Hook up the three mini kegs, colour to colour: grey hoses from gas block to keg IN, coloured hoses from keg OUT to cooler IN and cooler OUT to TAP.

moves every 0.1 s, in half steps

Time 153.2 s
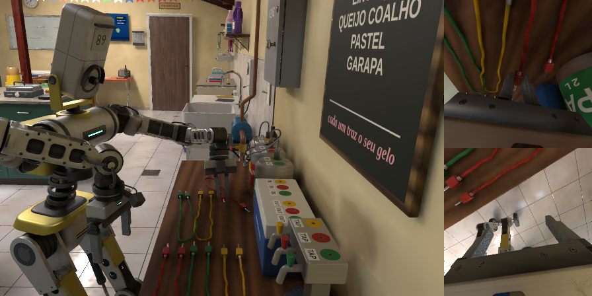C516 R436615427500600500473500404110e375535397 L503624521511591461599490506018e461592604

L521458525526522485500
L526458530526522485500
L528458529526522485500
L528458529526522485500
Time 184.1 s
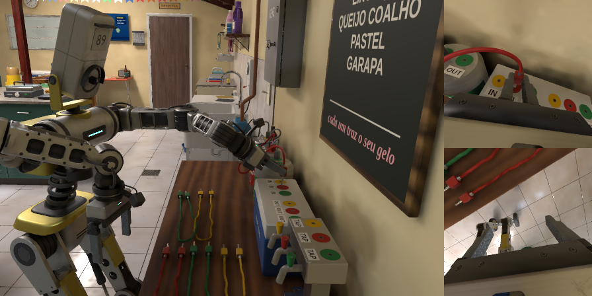C516 R436615428500600500473500404110e375535397 L546588488584553513515501401017e469562546

L499516498
L500514500
L505512502
L511514504
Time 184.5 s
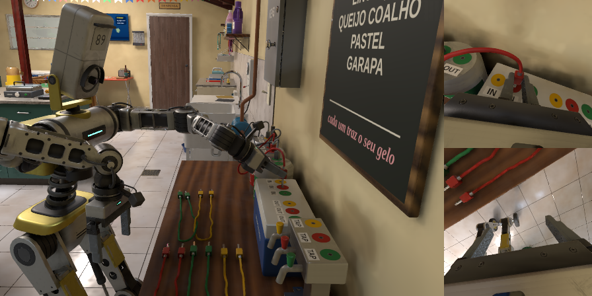C516 R435615428500600500473500404110e375534397 L547590488584553513515500401017e469563546

L508522503500500504500
L500522500
L498526501502500504500
L498536501502500508500
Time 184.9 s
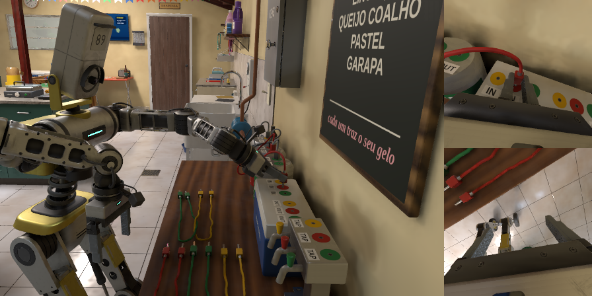C516 R435615428500600500473500404110e376534397 L547594488584553513514501401017e469565546

L498542501
L498546501501500511500
L498554501
L498564501501500515500
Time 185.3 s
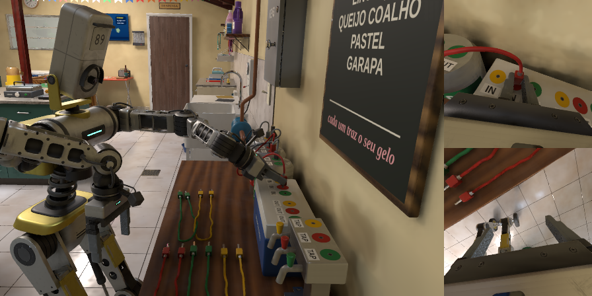C516 R435615428500600500473500404110e376534397 L547596488584553512514501401017e469566546

L499570503502500517500
L499568503502500517500
L499566503501500515500
L496564502502500513500
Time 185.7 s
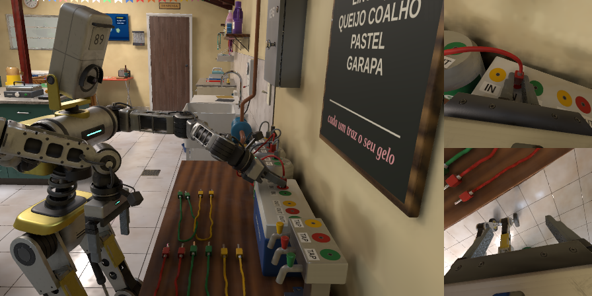C516 R435615428500600500473500404110e376534397 L546597488585551512514500401017e469568546

L498548501503500510500
L498530501502500508500e503498501
L498510501502500504500
L497494499502500499500
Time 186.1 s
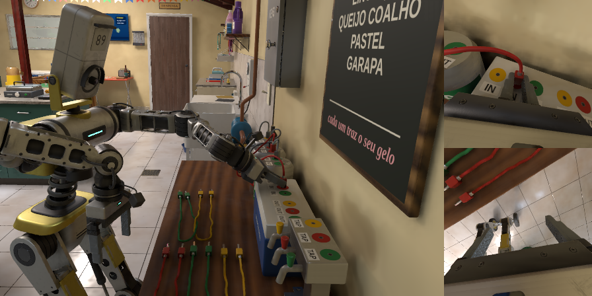C516 R436616427500600500473500404110e376535397 L546597488585551512514500401017e470566546

L497492499
L497490499
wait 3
L498498501500500500500
hold
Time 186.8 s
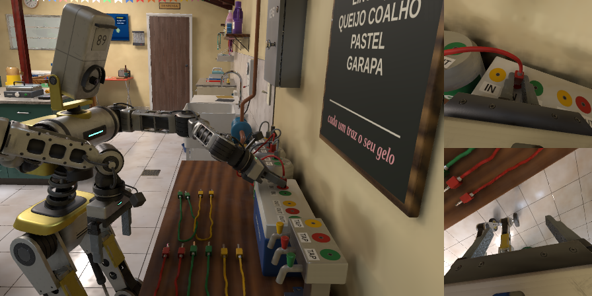C516 R436615427500600500473500404110e375535397 L546597488585551512514500401017e470566547

hold
hold
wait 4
L500500500500500500515
hold
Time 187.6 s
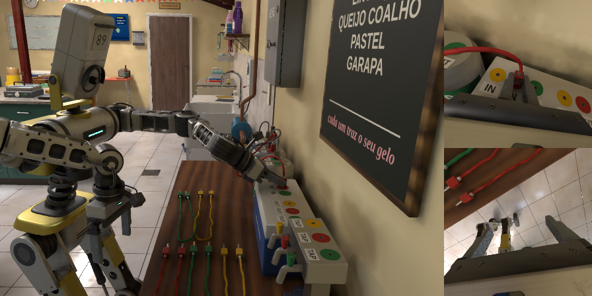C516 R436615427500600500473500404110e375535397 L547597488585551512514500401031e470566547

hold
hold
L496500500
L484492499501500497500
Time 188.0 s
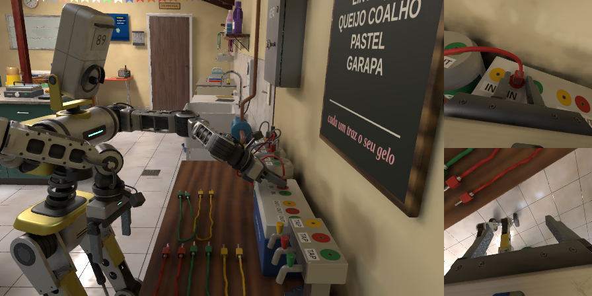C516 R436615427500600500473500404110e376535397 L546597488585551512514500401032e470566547

L471482496502500499500
L454480492504504504500
L440482492510510511500
L437490500515516517500
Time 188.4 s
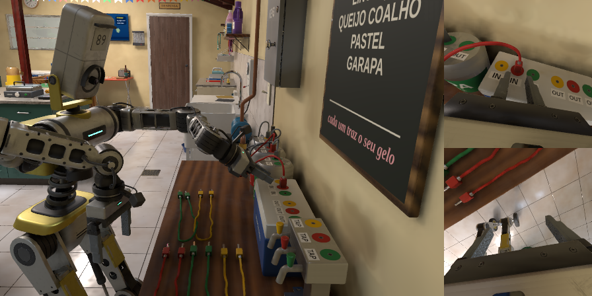C516 R436615427500600500473500404110e376535397 L535592486583555510508506401032e471564550

L444498512520520522500
L446502522520520523500e507480537
L448504530520520523500e507482541
L447504533520522523500e506486544
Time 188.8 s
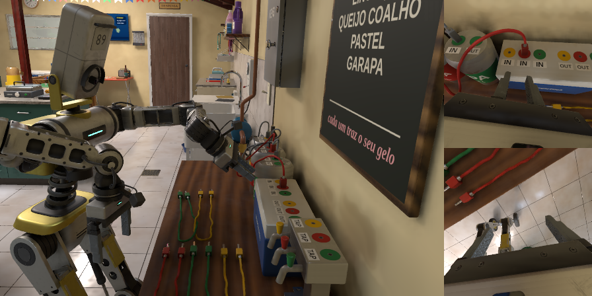C516 R436615427500600500473500404110e376534397 L522593491574567507490521403032e472560558

L448506535521522525500e504488536
L448504535521520525500e502490532
L447504533520520523500e502490530
L447504533520522523500
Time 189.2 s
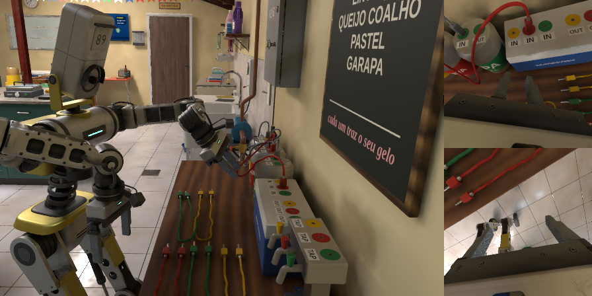C516 R436615427500600500473500404110e376534397 L510593499563578507469533411032e473557566

L448504535520522523500
L448502535520520523500
L448502535520520523500e495476522
L447502533520522523500e491456522
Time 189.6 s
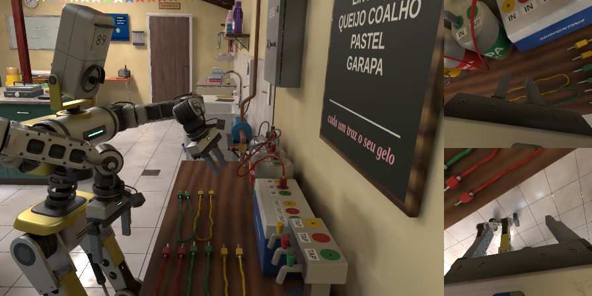C516 R436616427500600500473500404110e376535397 L499594506549586511449539423032e473554572

L446502535520522523500e488452521
L446500535520520523500e487454520
L446502535520520523500e489464514
L448500535520520523500e487464515
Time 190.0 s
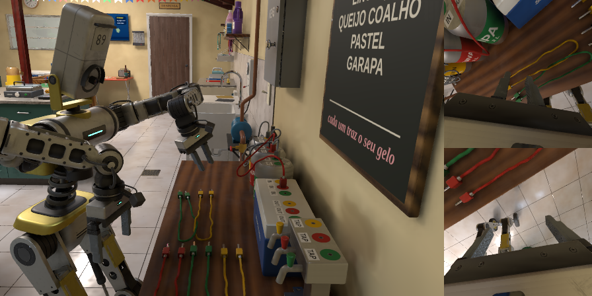C516 R436615427500600500473500404110e376534397 L487594514536592518431539439032e470545576

L449500536521520525500e484460512
L447500537520520523500e485466510
L446500535520522523500e487470509
L446498535520522523500e486470507
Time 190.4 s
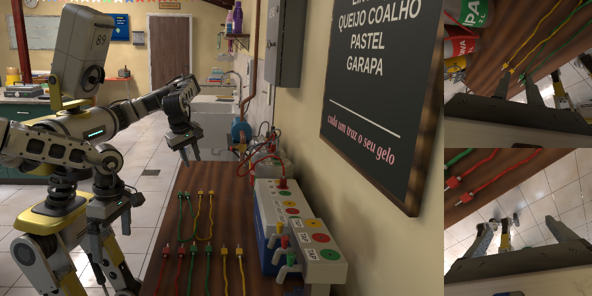C516 R436615428500600500473500404110e375535397 L475594522523593527415533458032e467537579

L449500536520520523500e484470503
L452502535520520523500e487476500
L458506532520522523500e488476495
L467514528520522523500e495486489
